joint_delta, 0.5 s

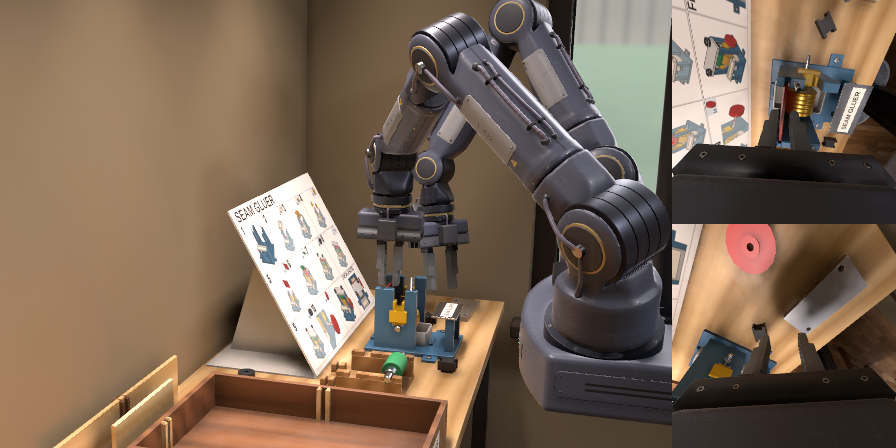R joints 10 31 -14 116 -10 38 36, 351 -294 72, -14 16 -98, -75 -66 0, 36. L joints -37 60 9 82 -28 56 -27, 421 -131 120, 0 1 -100, -100 -3 0, 14. Torso joints 531. Base. Camera 105 1397 552, 26 -94 -21, -96 -27 2

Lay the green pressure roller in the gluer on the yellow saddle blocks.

R500500500499500500500500 L441352429727558409793540 B500500500
